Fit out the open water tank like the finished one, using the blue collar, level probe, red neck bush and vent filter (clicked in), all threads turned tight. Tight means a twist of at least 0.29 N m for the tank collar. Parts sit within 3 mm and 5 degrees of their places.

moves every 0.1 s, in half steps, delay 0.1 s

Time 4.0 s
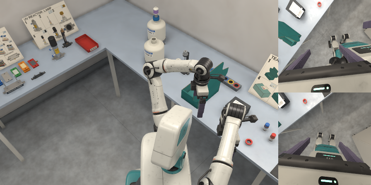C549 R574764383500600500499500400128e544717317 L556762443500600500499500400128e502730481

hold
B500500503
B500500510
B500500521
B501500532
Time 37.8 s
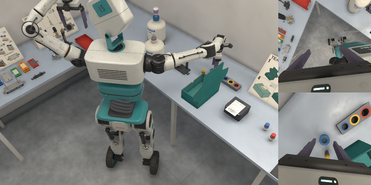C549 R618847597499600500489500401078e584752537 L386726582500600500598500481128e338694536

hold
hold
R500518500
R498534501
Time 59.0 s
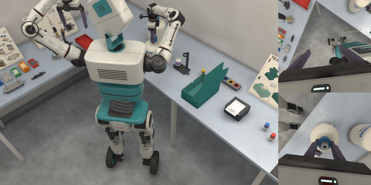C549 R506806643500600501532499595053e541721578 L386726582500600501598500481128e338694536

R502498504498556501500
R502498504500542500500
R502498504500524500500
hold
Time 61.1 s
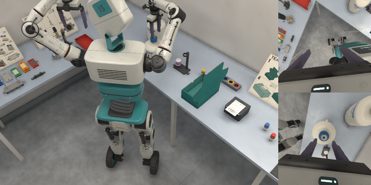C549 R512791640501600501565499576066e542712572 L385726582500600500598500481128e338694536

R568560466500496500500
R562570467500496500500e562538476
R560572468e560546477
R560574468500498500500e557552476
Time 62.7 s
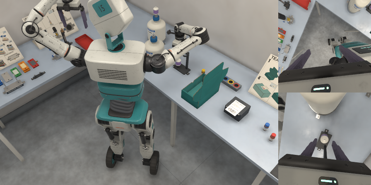C549 R553832620500600500559500581066e575737553 L386726582500600500598500481128e338694536

R500542500
R498538501
R498534501
R500528500
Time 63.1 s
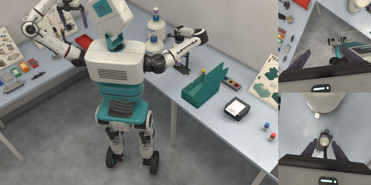C549 R552841620500600500559500581066e574741555 L386726582500600500598500481128e338694536

R500516500e502512499
Re503508496
hold
R500498500500500500460
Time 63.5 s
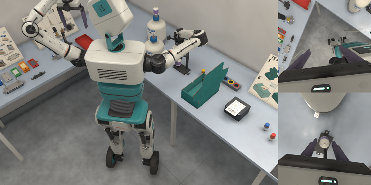C549 R552844620500600500559500581066e574744556 L386726582500600500598500481128e338694536

R500500500500500500460
R500502500500500500460
hold
R500500500500500500460
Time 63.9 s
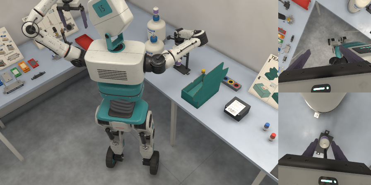C549 R552844620500600500559500581049e574744556 L386726582500600500598500481128e338694536

R501500502500500500490
R501500502500500500490
R500500500500500500490
hold
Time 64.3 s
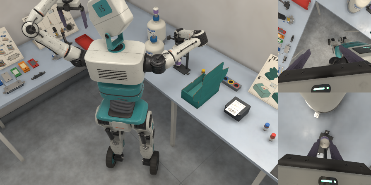C549 R552845620500600500559500581040e574744556 L386726582500600500598500481128e338694536

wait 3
R500476500
R496450502500498500500
R485428507500496500500
R471418514500494500500
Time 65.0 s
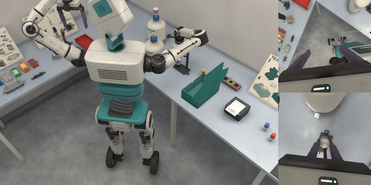C549 R552839620500600500559500581040e575742555 L386726582500600500598500481128e338694536

R459414521500494500500
R453416526498492501500
R450418525498490501500
R450418525500490500500
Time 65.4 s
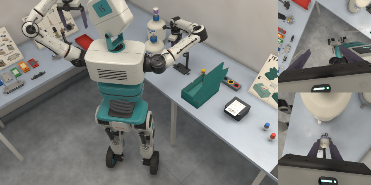C549 R544821624500600500554500584040e572734557 L386726582500600500598500481128e338694536

R446422527500490500500
R442424531500490500500e457462535
R436430534500488500500
R433434536500488500500
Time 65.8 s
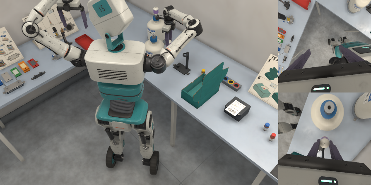C549 R532803630500600500548500588040e564727563 L386726582500600500598500481128e338694536

R433436536500488500500
R433436536500486500500
R434440533500488500500
R441448530502488499500
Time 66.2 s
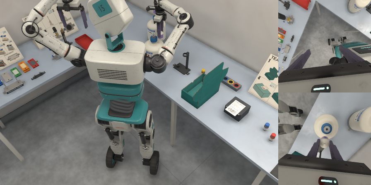C549 R517788638500600499539501592040e551721572 L386726582500600500598500481128e338694536

R456468523
R474488514501496502500
R488498508
R496500502
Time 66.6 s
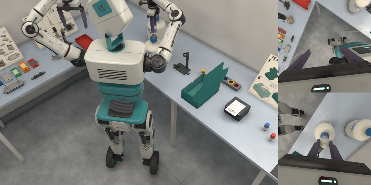C549 R507781643500600500533500594040e542719577 L385726582500600501598500481128e338694536

hold
hold
R500506500
R502514499
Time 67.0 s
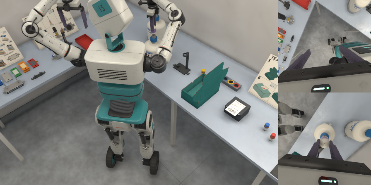C549 R506781643500600500533500595040e541719577 L386726582500600500598500481128e338694536

R502518499
R500516500
R500514500
R500514500
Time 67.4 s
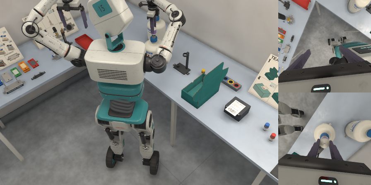C549 R507784643500600500533500595040e542720577 L386726582500600500598500481128e338694536

hold
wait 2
R500510500
R500516500
R500522500
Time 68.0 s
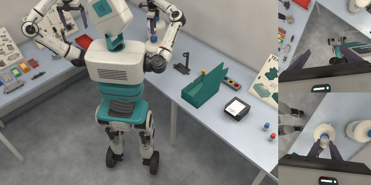C549 R507786643500600500533500594040e543721577 L386726582500600501598500481128e338694536

R501526502
R501528502
R500528500
hold
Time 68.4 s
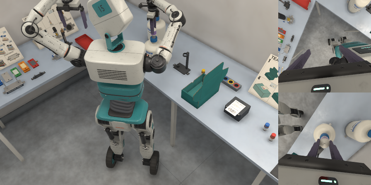C549 R506786643500600501533500594040e543721577 L385726582500600501598500481128e338694536

hold
R502520499
R502512499
R500504500
R500498500
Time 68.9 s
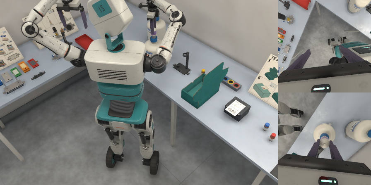C549 R506786643500600501533500594040e543721577 L385726582500600501598500481128e338694536

R500494500
R500492500
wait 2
R500494500499500498530
R500498500
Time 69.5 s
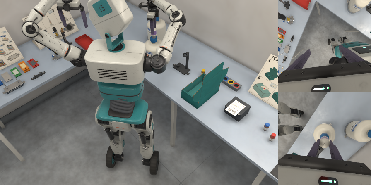C549 R506786643500600500533500594040e543721577 L386726582500600500598500481128e338694536

hold
hold
hold
hold
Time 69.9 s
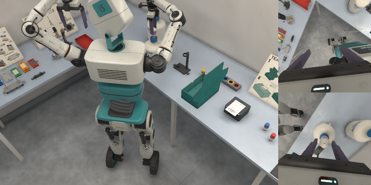C549 R507785643500600500533499594070e542721577 L386726582500600500598500481128e338694536

hold
hold
hold
R500480500
R501458497
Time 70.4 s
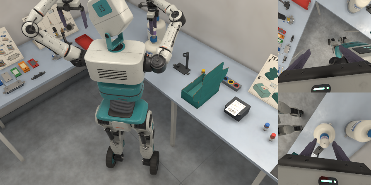C549 R507785643501600500533500594070e542721577 L386726582500600500598500481128e338694536

R508444483
R516442464
R528460441
R533480425
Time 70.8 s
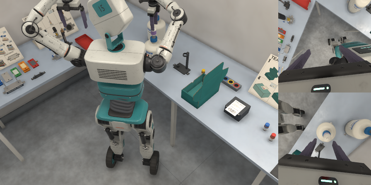C549 R509773638501600501533499595070e544716574 L385726582500600500598500481128e338694536

R537488419e564484437
R537490419e558488435
R532492426
R527494439
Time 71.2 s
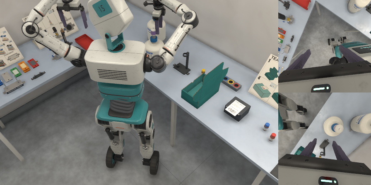C549 R517771620501600501533499595070e558712560 L386726582500600500598500481128e338694536

R521496455
R512498470
R507498486
hold
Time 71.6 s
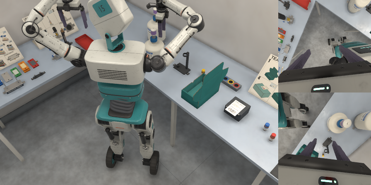C549 R521770611501600501533499594070e565713552 L386726582500600500598500481128e338694536

R500500500
hold
hold
hold
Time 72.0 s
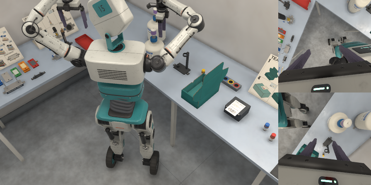C549 R521770611501600500533500594070e565713551 L386726582500600500598500481128e338694536

hold
hold
hold
hold
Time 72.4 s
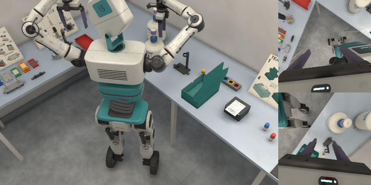C549 R521770611501600500533500594070e565713552 L386726582500600500598500481128e338694536

hold
hold
hold
hold
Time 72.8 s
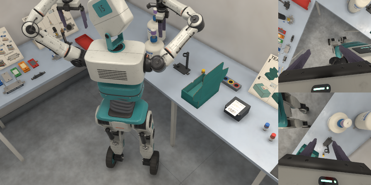C549 R521770611501600500533500594070e565713552 L386726582500600500598500481128e338694536

done
